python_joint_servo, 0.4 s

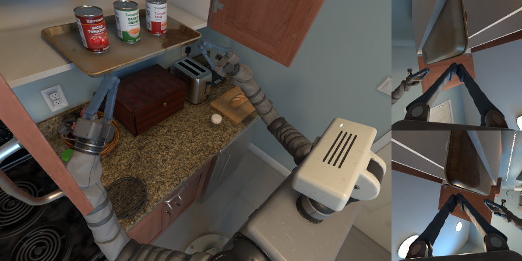R joints 54 39 -23 103 -44 26 24, 599 -149 1431, 36 74 57, 25 52 -82, 0. L joints 44 24 5 112 -94 47 51, 570 213 1432, 46 -68 57, -32 47 82, 0. Camera 112 377 1768, 43 -51 -75, -66 -74 12
right.servo_j([0.951, 0.684, -0.409, 1.797, -0.772, 0.450, 0.416])
right.gripper.move(0.000)
left.servo_j([0.765, 0.426, 0.087, 1.951, -1.647, 0.816, 0.885])
left.gripper.move(0.000)

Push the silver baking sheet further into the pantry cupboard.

right.servo_j([0.974, 0.653, -0.415, 1.737, -0.780, 0.487, 0.382])
left.servo_j([0.789, 0.414, 0.076, 1.897, -1.625, 0.824, 0.831])
